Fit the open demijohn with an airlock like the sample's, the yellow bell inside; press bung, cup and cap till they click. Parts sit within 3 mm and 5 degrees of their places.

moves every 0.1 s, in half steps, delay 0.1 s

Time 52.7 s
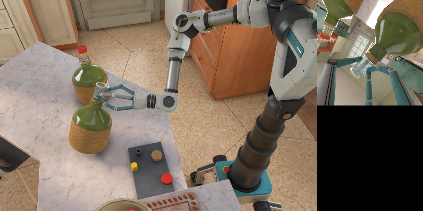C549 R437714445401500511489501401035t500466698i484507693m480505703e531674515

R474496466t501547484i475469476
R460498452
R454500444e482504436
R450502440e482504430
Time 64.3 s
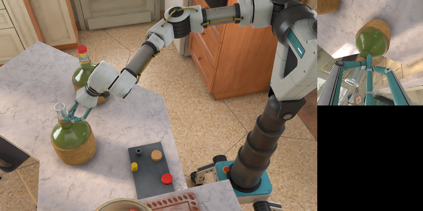C549 R411719418442581496508500400026t500491694i478499691m523485688e518651487

Rt500503499i496486494m502501499
Ri495486493m503500498
Rt500503499i494485492m504500498
R502510510t500503499i493485492m504500498
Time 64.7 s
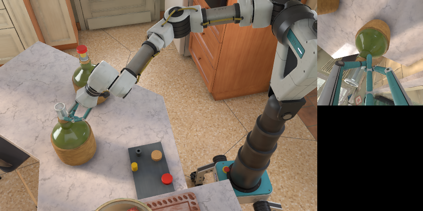C549 R411719418442582495508500400027t500493693i478498691m525483686e518651487

R502518510t500503499i492485492m504500498
R500526510t500503499i491485491m504500498
R500534512t500503498i491485491
R500536514t500503499i492485492m503501499e502510494
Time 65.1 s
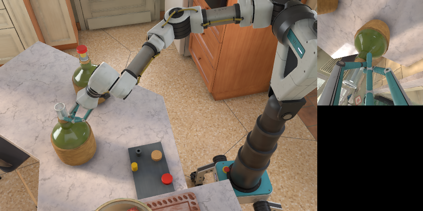C549 R411721418442581495509500400031t500497691i473496687m530481682e518652486

R498538516t500503499i494485493m502501499e502512492
R498532516t500503499m503500498
Rt500503499i498485496m503500498
Rt500503498m503500498
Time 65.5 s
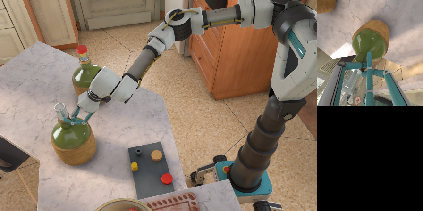C549 R411725417442581495509501400038t500500690i464494680m532479680e518653485

R498518520t500504498i501485498m503500498
Ri501485497m503500498
Rt500504498i500485497m503500498
Rt500477510i506501507m491507501
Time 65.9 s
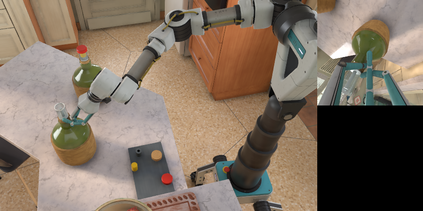C549 R411725417441581495509501400043t500503689i461493679m535478678e519654485

Rt500467510i523515517m477515516
Rt500467509i527513518m479514515
Rt500466507i532507518m477515514
Rt500465506i532513513m480512507
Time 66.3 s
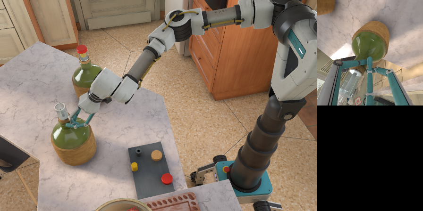C549 R412726418442581496508500400023t500484696i482506695m515491691e519654485

Rt500465505i530518510m480512506
Rt500465503i525519507m480512505
Rt500465501i512511502m480512503
Rt500466497i505504500m480512502
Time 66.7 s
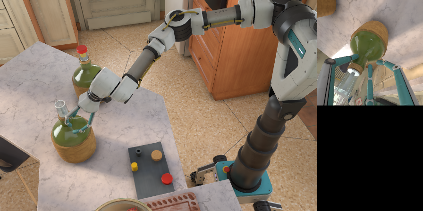C549 R411726420442582496507500400052t500445701i516525707m490506698e519654485

Rt500486498i506495497m484509501
Rt500501499i510494496m491505500
R506498496t500511500i510494496
Rt500508500i505496496
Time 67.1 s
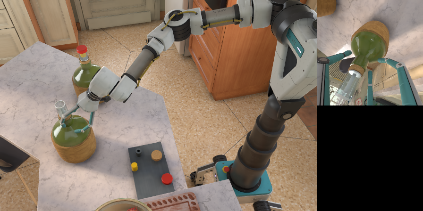C549 R410727420443582496507500400078t500430699i525521704m472516699e519654485

Ri502497497
Ri501498498
Ri501499499
Rt500503500i509504499m491505500
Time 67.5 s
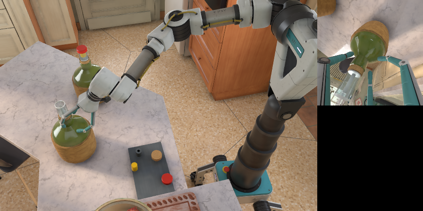C549 R411727420443582496507500400075t500435699i529517700m471517699e519654485

R510486500t500508500
R520472500t500513500i507504500
R528452502500500496500t500513500
R532438502500500488500t500512500
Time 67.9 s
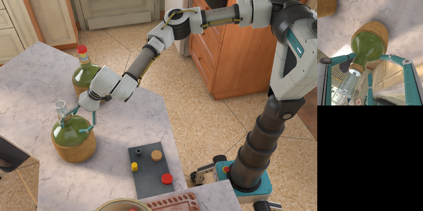C549 R412725420443582496507500400080t500446699i537521699m463521699e519654487

R534416510502500474500t500509499i488493498m512493498
R538400516504500458500t500501500i501500500m500501500
R544390524506500446500t500502500i501500500m500500501
R552392528506500438500t500501501i507504501m493504501
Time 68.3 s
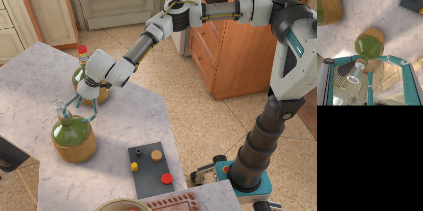C549 R418712423457590497507500400069t500454699i533519699m467519699e517645489

R562406528504498438500
R570420526502498442500
R568442520502500456500
R558460512502500470500
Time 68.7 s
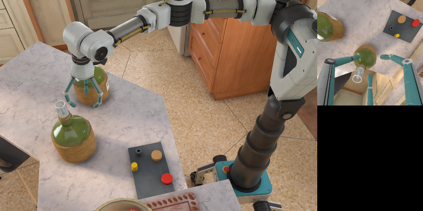C549 R430697428490599499508499400074t500456700i538522700m462522699e517633478

R540478506502500484500
R522490504502500492500
hold
hold
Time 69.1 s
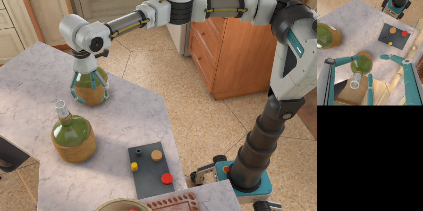C549 R437694429500600499508499400074t500456700i538522700m462522699e517630475

hold
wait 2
R506498498
hold
hold
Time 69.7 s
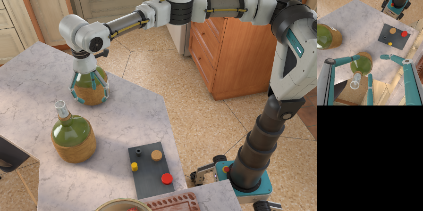C549 R437694429500600500508500400074t500456700i538522700m462522699e517630475

hold
hold
B507500500
B520500500
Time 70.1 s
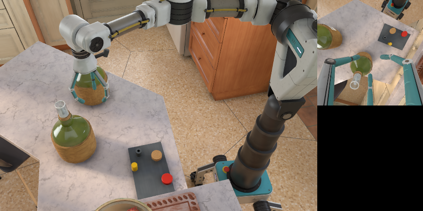C549 R437694429500600500508500400074t500456700i538522700m462522699e517630475

B536500500
B548500500
B554500500
B552500500
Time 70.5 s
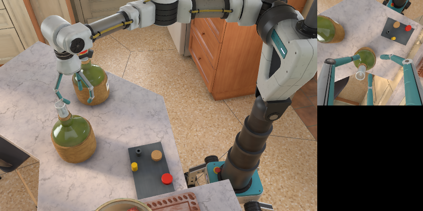C549 R420694428500600500508500400074t500456700i538522700m462522699e504630474

B544500500
B531500500
B515500500
hold
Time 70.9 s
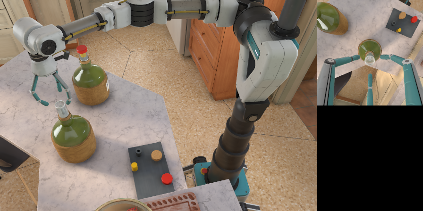C549 R403694427500600500508500400074t500456700i538522700m462522699e485630473

hold
hold
hold
hold
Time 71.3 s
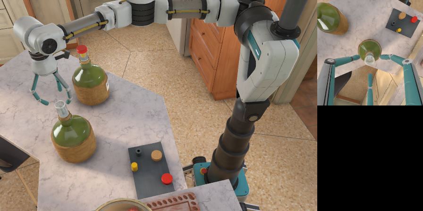C549 R404694427500600500508500400074t500456700i538522700m462522699e484630473

hold
hold
R504518498
R502540498
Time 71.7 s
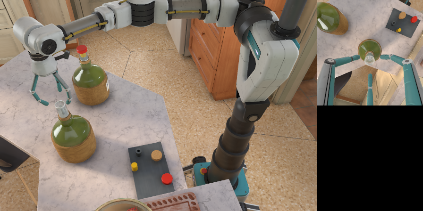C549 R404694426500600500508500400074t500456700i538522700m462522699e484630473

R502566498
R502580498
R502588500
R504592498
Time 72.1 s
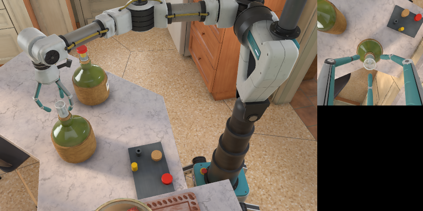C549 R403705426500600500508500400074t500456700i538522700m462522699e484635473

R504590500
R504588498
R504574500e504534484
R504558498
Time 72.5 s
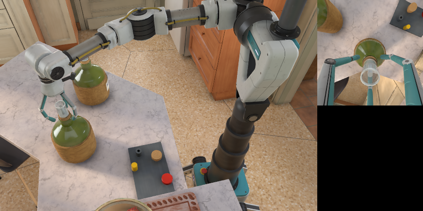C549 R403721427500600500508500400074t500456700i538522700m462522699e484644472

R504532498
hold
hold
hold
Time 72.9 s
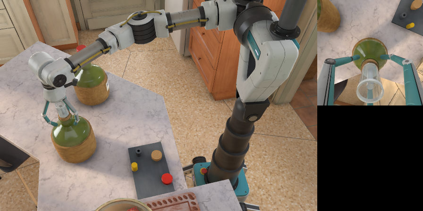C549 R403727426500600500508500400074t500456700i538522700m462522699e485647471

hold
Rt500506500i495497500m505497500
Rt500511500i490494500m510494500
Rt500512500i489494500m510494500
Rt500511500i490494500m510494500
Rt500514497i483490496m517490496
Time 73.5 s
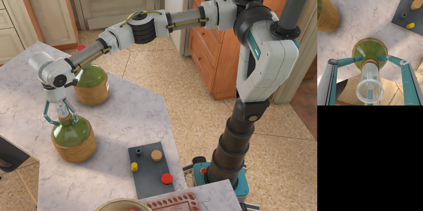C549 R403727426500600500508500400054t500467700i529517700m471517699e485647471

Rt500532489i462478484m539477484
Rt500549478i442467466m559466466
Rt500546479i444468467m558467467
Rt500543482i446469470m555469470
